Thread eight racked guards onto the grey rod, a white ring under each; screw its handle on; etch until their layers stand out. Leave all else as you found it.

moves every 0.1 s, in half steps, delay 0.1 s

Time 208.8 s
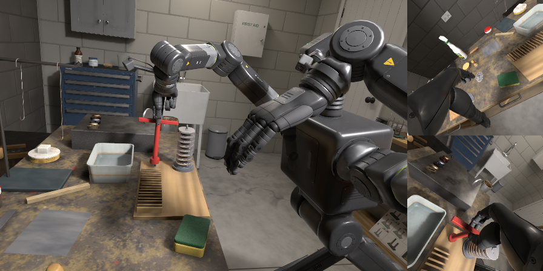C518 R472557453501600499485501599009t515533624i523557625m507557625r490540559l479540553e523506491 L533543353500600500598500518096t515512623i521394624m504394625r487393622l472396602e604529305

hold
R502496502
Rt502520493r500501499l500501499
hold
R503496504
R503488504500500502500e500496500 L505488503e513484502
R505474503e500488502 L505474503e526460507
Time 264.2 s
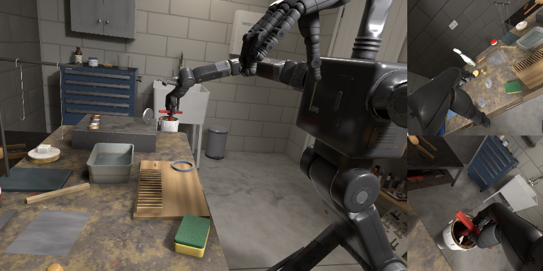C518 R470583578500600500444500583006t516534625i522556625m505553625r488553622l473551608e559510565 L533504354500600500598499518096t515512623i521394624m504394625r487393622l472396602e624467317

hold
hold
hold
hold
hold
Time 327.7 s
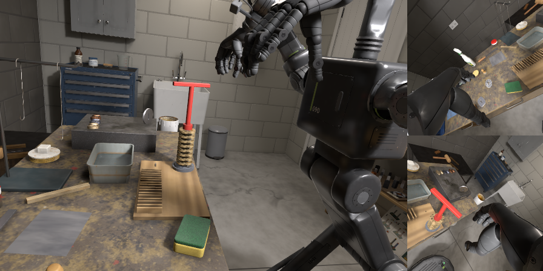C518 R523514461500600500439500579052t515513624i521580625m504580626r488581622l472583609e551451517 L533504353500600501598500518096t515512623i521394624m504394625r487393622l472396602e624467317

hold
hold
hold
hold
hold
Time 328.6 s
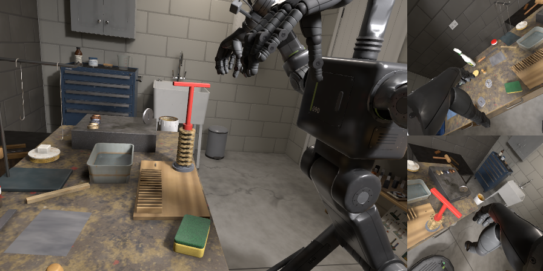C518 R523514461500600500439500579052t515513624i521580625m504580626r488581622l472583609e551451517 L533504353500600501598500518096t515512623i521394624m504394625r487393622l472396602e624467317

done
